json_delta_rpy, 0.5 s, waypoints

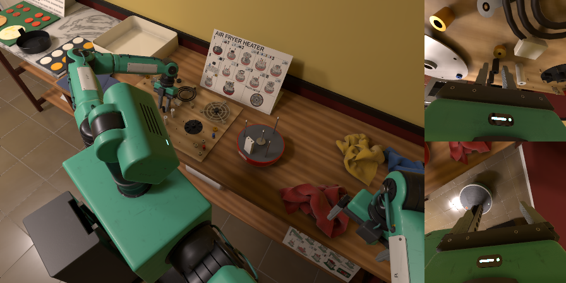R 351 -406 1287, 0 0 -100, 0 -100 0, 110. L 433 518 890, -40 -14 -91, 32 -95 0, 32. Base. Camera -10 -323 1887, 40 43 -81, 74 -67 1

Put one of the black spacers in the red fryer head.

{"right": {"position": {"x": 0.0, "y": 0.1, "z": 0.1}, "rotation": {"roll": 0.0, "pitch": -0.1, "yaw": 0.0}}, "left": {"position": {"x": 0.0, "y": -0.5, "z": 1.1}, "grip": 0.00}, "base": {"forward": 0.0, "left": 0.2, "turn_left": 0.0}}
